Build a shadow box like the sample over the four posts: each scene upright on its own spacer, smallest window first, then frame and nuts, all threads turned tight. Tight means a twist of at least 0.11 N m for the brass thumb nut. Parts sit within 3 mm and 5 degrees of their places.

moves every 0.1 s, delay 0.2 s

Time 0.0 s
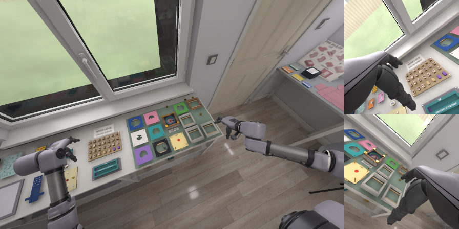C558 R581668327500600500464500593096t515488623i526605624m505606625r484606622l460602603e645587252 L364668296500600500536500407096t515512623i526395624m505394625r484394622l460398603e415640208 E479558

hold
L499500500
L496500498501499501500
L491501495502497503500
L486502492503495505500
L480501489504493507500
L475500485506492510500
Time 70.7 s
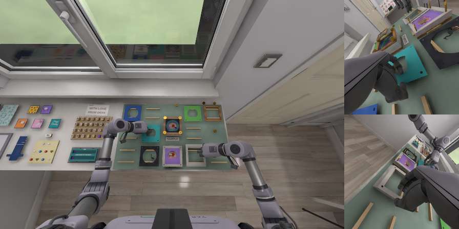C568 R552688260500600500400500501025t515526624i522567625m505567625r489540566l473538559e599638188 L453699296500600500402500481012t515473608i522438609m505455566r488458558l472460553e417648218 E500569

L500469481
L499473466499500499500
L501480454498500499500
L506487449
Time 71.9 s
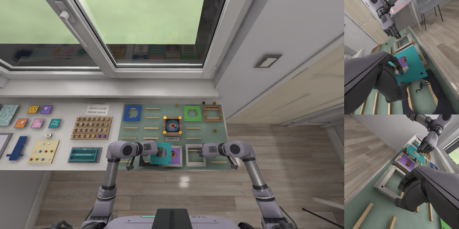C568 R552688259500600500400500501025t515526624i522567626m505567625r489540566l473538559e599638188 L475684262501600496402500482011t515473608i522438610m505455566r488458558l472460553e426648189 E500569

L516501495
L507500498
hold
hold
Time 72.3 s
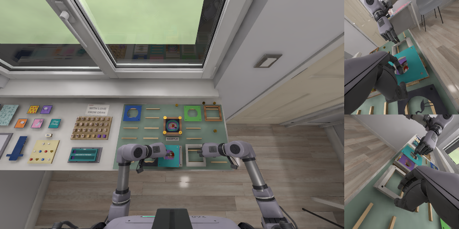C568 R552688260500600500400500501025t515526624i522567626m505567625r489540566l473538559e599638188 L484684258501600495402500482011t515473608i522438610m505455566r488458558l472460553e444649184 E500569

hold
R500507500 L504503499500499500500
R500513500 L508505499
R500515499 L510506499500498500500
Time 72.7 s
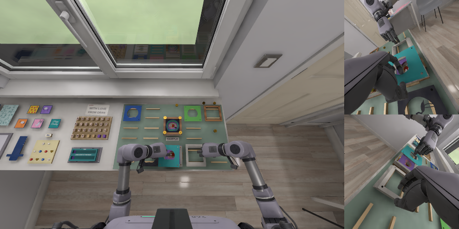C568 R552688260500600500400500501025t515526624i522567626m505567625r489540566l473538559e599638188 L485684259501600495402501482011t515473608i522438610m505455566r488458558l472460553e444649184 E500569

R500512500 L510505500
R499508500 L507504499500499500500
L504503499
R500500500 L501503500
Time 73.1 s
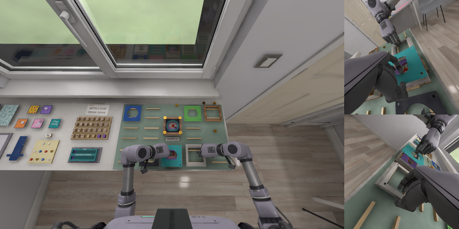C568 R551694259500600500400500501025t515526624i522567626m505567625r489540566l473538559e596640188 L489687258501600495402500480011t515473608i522438610m505455566r488458558l472460553e450648182 E500569

L501504501
L500505500
L500505500
hold
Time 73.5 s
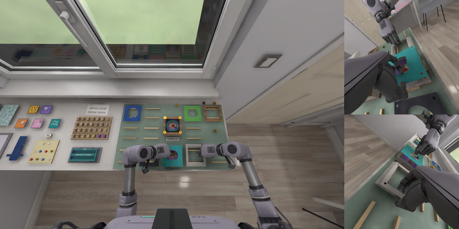C568 R551694260500600500400500501025t515526624i522567626m505567625r489540566l473538559e596640188 L489688258501600495402500480011t515473608i522438610m505455566r488458558l472460553e452648182 E500569

hold
L500500500
hold
L500501500
L500504500
L500508500
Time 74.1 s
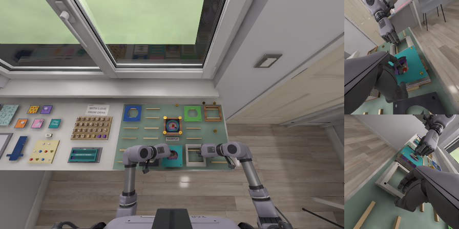C568 R551694259500600500400500501025t515526624i522567626m505567625r489540566l473538559e596640188 L489689258501600495402500480011t515473608i522438610m505455566r488458558l472460553e452648182 E500569

L500510500
L500510500
L500508500
L500505500
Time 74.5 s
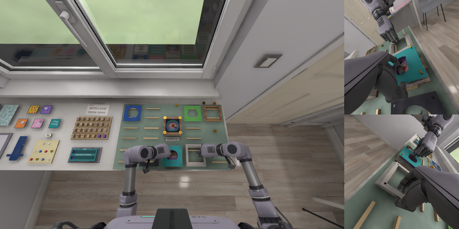C568 R551694259500600500400500501025t515526624i522567626m505567625r489540566l473538559e596640188 L489692258501600495402500480011t515473608i522438610m505455566r488458558l472460553e451648182 E500569

hold
hold
L500500500
hold
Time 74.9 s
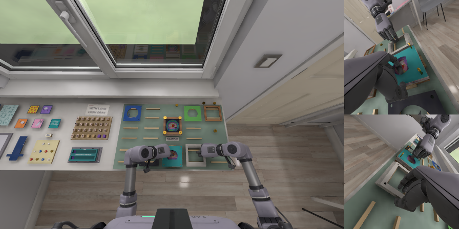C568 R551694259500600500400500501025t515526624i522567626m505567625r489540566l473538559e596640188 L489694258501600495402500480011t515473608i522438610m505455566r488458558l472460553e451648181 E500569

Ri500498500m500499501 Lt501497499
Rt500504501i499494500m500496501 Lt500499500i500501500
Rm500495500 L500499500t500501500i500499500
Rt500504500i499494499m500494499 L500498500
Rt500505500i499494500m500494500 Lt500502500i500498500
Rt499505500m500495500 L500499500
Rt499505500i500495500m500495500 L500498500t500503500i500496500
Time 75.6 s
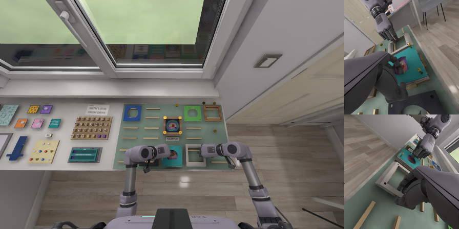C568 R551694259500600500400500501016t516530625i522561625m505562625r489540566l473538559e596640188 L489694258501600495402500479012t515474608i522437610m505455566r488458558l472460553e451648181 E500569

Rt500502499i500498499m500499499 L500493500t500505500i501493500m500501502r500501502l500501502
Rt501508497i500496498m500497498r500500499 L499487502t500503500m500501505r500501505l500501504
Rt502513495i499494497m500495497r500500497l500500498 L491480510t500501500m500500506r500501505l500501504
Rt502516495i499492497m500493497 L481476519m500500505r500501505l500501504
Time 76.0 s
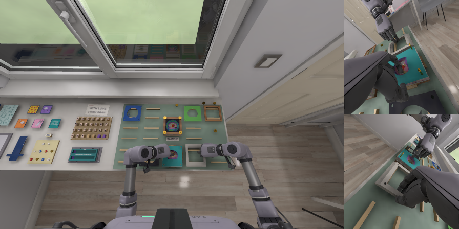C568 R551694259500600500400500501011t515532625i521557626m505558626r489540566l473538559e596640188 L489693258501600495402500480018t515477608i523433610m505456566r488458558l472461553e451648181 E500569

Rr500500497l500500497 L470484530m500500503
Rr500500497 L465495536m500500502
Rl500500498 L461501539r500500501l500500501
Rr500500497l500500498 L462502539501500500500
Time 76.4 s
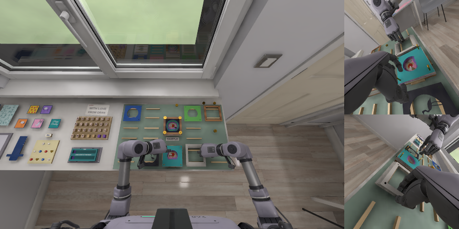C568 R551694259500600500400500501009t515533624i521557625m505557625r489540563l473538557e596640188 L482685266501600495402501480021t515478608i523429610m505456573r489460565l473462558e441651191 E500569

L463501539
Rr500501497l500501498 L462501540501501501500
L462501538501501501500
L462502539502501501500
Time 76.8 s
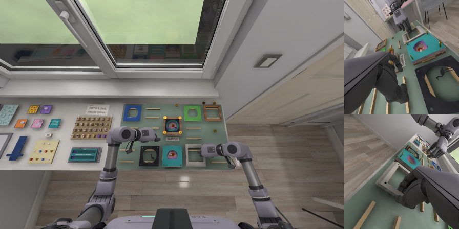C568 R551694259500600500400500501009t515533624i521557625m505557625r489540559l473538554e596640188 L466685283502600496402501480021t515478608i523429610m505456574r489460566l473462559e423650208 E500569

Rr500501499l500501498 L463502538
L462501539501501501500
L462500538501501501500
Rr500501499l500501499 L463501538501501500500
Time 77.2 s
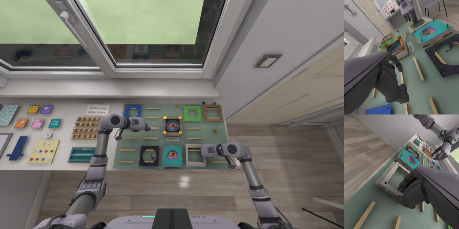C568 R551694259500600500400500501009t515533624i521557625m505557625r488541557l473539552e596640188 L450686299501600497402500481021t515478608i523429610m505456574r489460566l473462559e413645223 E500569

L463502539501501500500
L462501539502501501500
L463503538
L464507536501501501500
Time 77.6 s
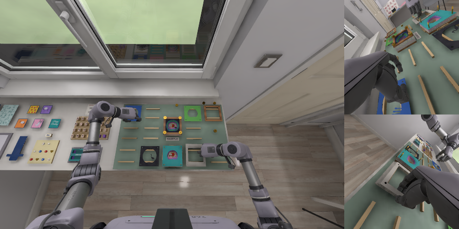C568 R551694259500600500400500501009t515533624i521557625m505557625r488543556l472540551e596640188 L434686316501600498402501483021t515478608i523429610m505456574r489460566l473462559e408639239 E500569

L469513532501501501500
R500500500 L476517525
L485516515
L492511509
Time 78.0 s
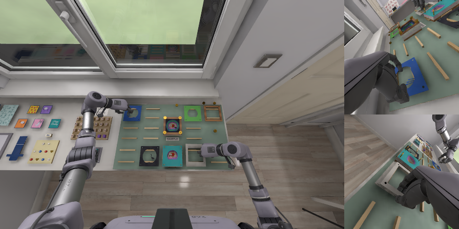C568 R551694260500600500400500501009t515533624i521557625m505557625r488543556l472540551e596640188 L419689331501600499401501484021t515478608i523429610m505456574r489460566l473462559e407628256 E500569

L497506504
hold
hold
R500493500
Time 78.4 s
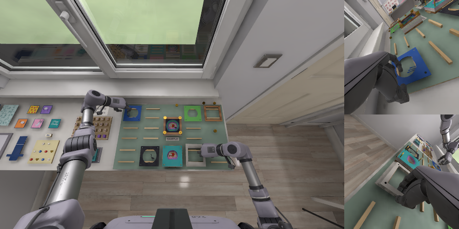C568 R551694259500600500400500501009t515533624i521557625m505557625r488543556l472540551e596640188 L415694336501600499401501484021t515478608i523429610m505456574r489460566l473462559e408621264 E500569

R500484500
R500470500
R496462500
R481470499
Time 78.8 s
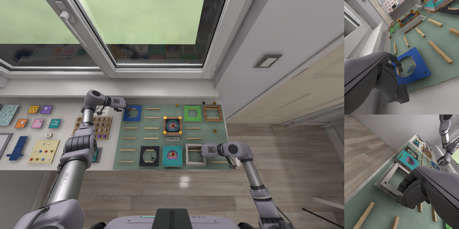C568 R551691259500600500400500501009t515533624i521558625m505557625r488543556l472540551e598639188 L415694336500600500401500484021t515478608i523429610m505456574r489460566l473462559e408622264 E500569

R463485497500499501500
R450497495
R449502496500499501500
R453504497
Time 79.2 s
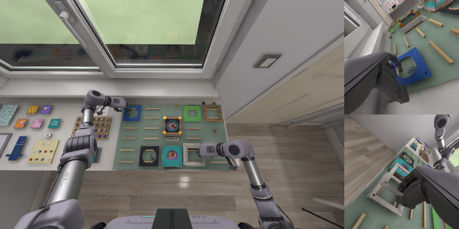C568 R544680259500600500400500501009t515533624i521558625m505557625r488543556l472540551e594641189 L415694336500600500401500484021t515478608i523429610m505456574r489460566l473462559e408622264 E500569

R459504497500499501500
R471503497 L500501500
R483501498
R493500499
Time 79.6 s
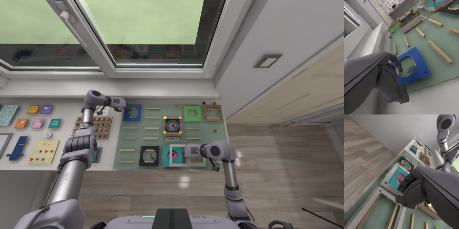C568 R524681258499600500400499499009t515533624i521558625m505557625r488543556l472540551e566649187 L415694336500600500401500484021t515478608i523429610m505456574r489460566l473462559e408622264 E500569

hold
R500500500
hold
R499501500
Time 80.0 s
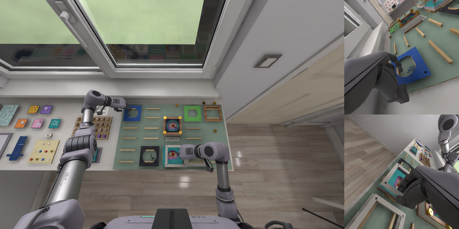C568 R519681257498600500400498499009t515533624i521558625m505557625r488543556l472540551e559650185 L415694336500600500401500484021t515478608i523429610m505456574r489460566l473462559e408622264 E500569

R496503500500500501500
R493505500
R491506500500500501500
R490505500500500502500
R493504500
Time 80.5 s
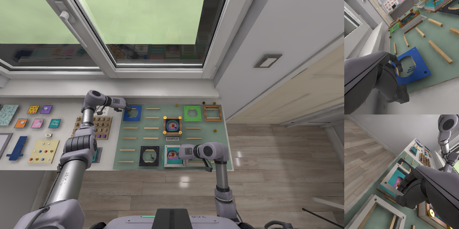C568 R517682257498600500400498499009t515533624i521558625m505557625r488543556l472540551e556650185 L415694336500600500401500484021t515478608i523429610m505456574r489460566l473462559e408622264 E500569

R496503500
R499503500
R499504500
R500505500
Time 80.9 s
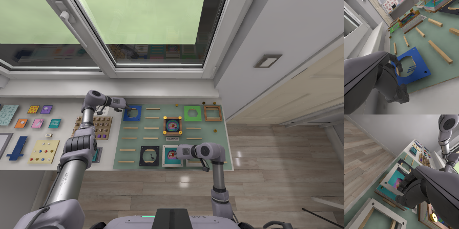C568 R514684257496600500400496499009t515533624i521558625m505557625r488543556l472540551e553649184 L415694336500600500401500484021t515478608i523429610m505456574r489460566l473462559e408622264 E500569

R500505500
R500503500
hold
hold
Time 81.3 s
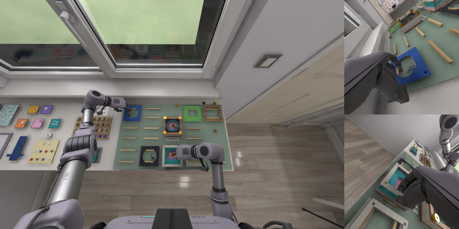C568 R514686257496600500400496499009t515533624i521558625m505557625r488543556l472540551e553649184 L415694336500600500401500484021t515478608i523429610m505456574r489460566l473462559e408622264 E500569

R500505500
R500510500
R500510500
R500507500
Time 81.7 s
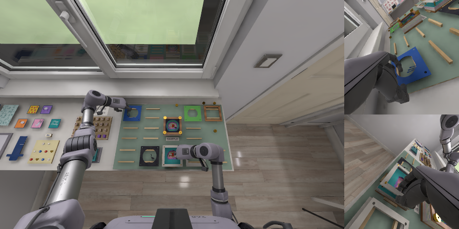C568 R514688257496600500400496499009t515533624i521558625m505557625r488543556l472540551e553649184 L415694336500600500401500484021t515478608i523429610m505456574r489460566l473462559e408622264 E500569

hold
hold
hold
Rt501507498i500495499m500497499
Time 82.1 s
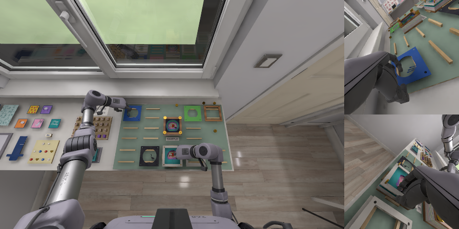C568 R514690257496600500400496499009t515533624i521558625m505557625r488543556l472540551e553649184 L415694336500600500401500484021t515478608i523429610m505456574r489460566l473462559e408622264 E500569

R500499500t500499500i500499500m500499500
Ri500501500m500501500
R500499500
R500498500t500500499i500501500m500501500
R500497500t500499500i500501500m500501500
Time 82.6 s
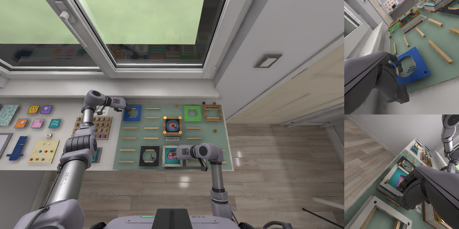C568 R514690257496600500400496499012t515531624i521558626m505558626r488543556l472540551e553649184 L415694336500600500401500484021t515478608i523429610m505456574r489460566l473462559e408622264 E500569

R500493500t500495500i501505500m500505500
R501488502t500494500i501508499m500507499r500498505l500499504
R505480512t500496500r500497506
R511476523t500499500i500503500r500497507l500499504
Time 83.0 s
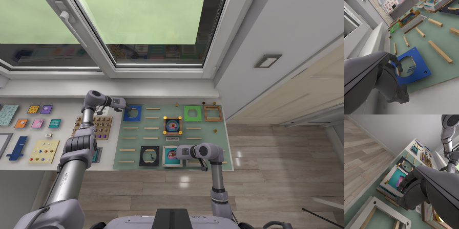C568 R514689257496600500400496499016t515530624i522561626m505561626r488543556l472540551e553649184 L415694336500600500401500484021t515478608i523429610m505456574r489460566l473462559e408622264 E500569

R517482536500502499500r500499505l500499504
R522491545499503499500r500500504l500499504
R523496548499504498500l500499504
R523497548500505498500l500499502
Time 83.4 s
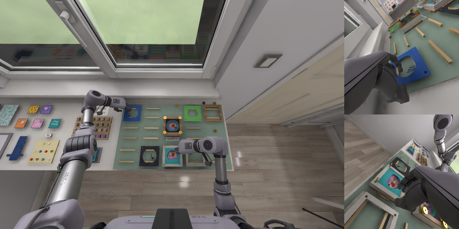C568 R519680266496600500400496500025t515526624i522567625m505566625r489539563l473539556e559652195 L415694336500600500401500484021t515478608i523429610m505456574r489460566l473462559e408622264 E500569

R522497547500505498500
R523497548500505498500
R522497549501505497500
R522498548501505497500
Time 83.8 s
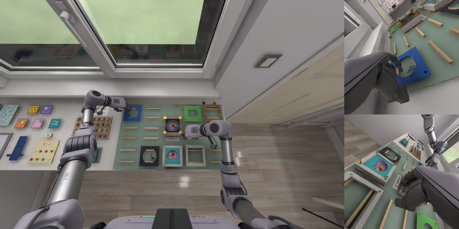C568 R528679286499600499400499507025t515526624i522567625m505566625r489540566l473538559e569651214 L415694336500600500401500484021t515478608i523429610m505456574r489460566l473462559e408622264 E500569

R522497548500506497500
R523497548500506497500
R523498548500505498500
R522499546501505498500
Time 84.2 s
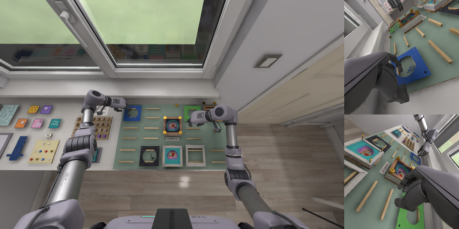C568 R538678306502600499401502514025t515526624i522567625m505566625r489540566l473538559e574647232 L415694336500600500401500484021t515478608i523429610m505456574r489460566l473462559e408622264 E500569

R520502541501504498500
R516506534501504498500
R510507522500503498500
R506505513
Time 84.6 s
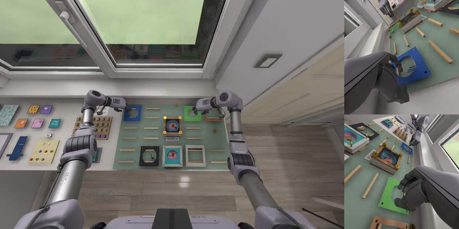C568 R548677326505600498402505521025t515526624i522567625m505566625r489540566l473538559e577640248 L415694336500600500401500484021t515478608i523429610m505456574r489460566l473462559e408622264 E500569

R503502506
R501501502
hold
hold
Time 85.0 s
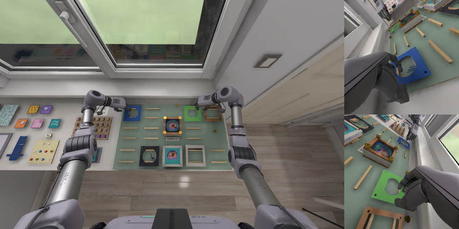C568 R551679332506600498403506524025t515526624i522567625m505566625r489540566l473538559e577636253 L415694336500600500401500484021t515478608i523429610m505456574r489460566l473462559e408622264 E500569

hold
Rt500496501i501506501m500497498
Rt500485503i502518503m500485486
Rt500471501i503530501m500479470
Rt500468498i503530498m500483460
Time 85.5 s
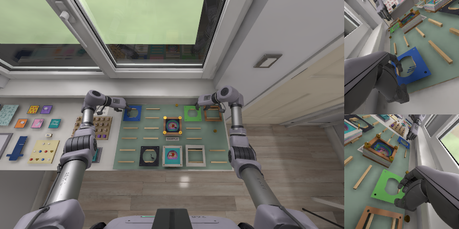C568 R551680333506600498403507524028t515524625i523570626m505564623r489540566l473538559e577636253 L415694336500600500401500484021t515478608i523429610m505456574r489460566l473462559e408622264 E500569

Rt500476496i502519496m500493467
Rt500488497m500498484
Rm500499494
Rm500500497
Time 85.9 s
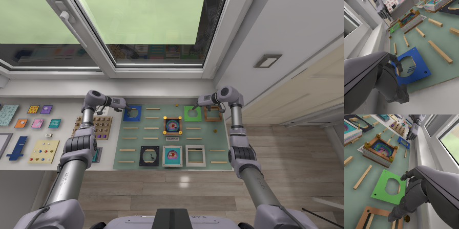C568 R551680333506600498403507524068t515490624i526603625m505544579r489540566l473538559e577636253 L415694336500600500401500484021t515478608i523429610m505456574r489460566l473462559e408622264 E500569

hold
hold
Rm500500499
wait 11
Rt500506501i499494501
Rt500509501i499490501
Rt500511501i499488501
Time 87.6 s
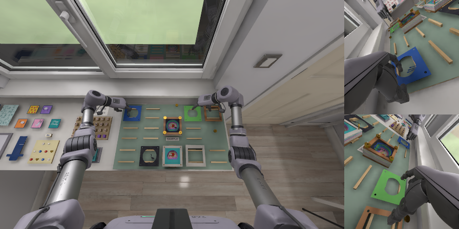C568 R551680333506600498403507524071t515488623i526604624m505543574r489540566l473538559e577636253 L415694336500600500401500484021t515478608i523429610m505456574r489460566l473462559e408622264 E500569

Rt500511499i499489498
Rt500511494i499490493
Rt500511490i499490489
Rt500510486i499491487
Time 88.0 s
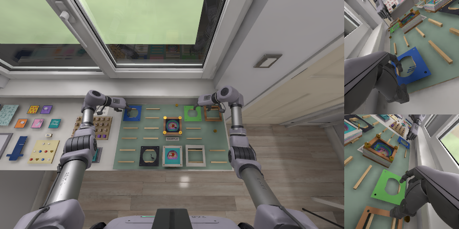C568 R551680333506600498403507524048t515503624i524588624m505543574r489540566l473538559e577636253 L415694336500600500401500484021t515478608i523429610m505456574r489460566l473462559e408622264 E500569

Rt500510489i499491491
Rt500510494i499491496
Rt500506498i500496499
Ri499496500
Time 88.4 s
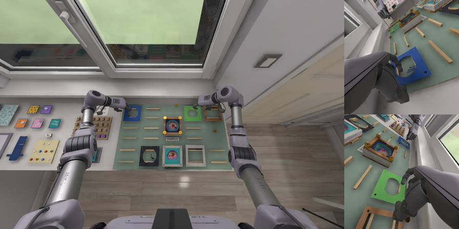C568 R551680333506600498403507524028t515517609i524576610m505543574r489540566l473538559e577636253 L415694336500600500401500484021t515478608i523429610m505456574r489460566l473462559e408622264 E500569

Ri500499500
Rt501503500i500496499m500500499r500500499l500500499
Rt500501500i500498500m500501500r500500501l500500501
Ri500498500m500500501l500500501
Rt500504499i500496499m500500498r500501499l500500499
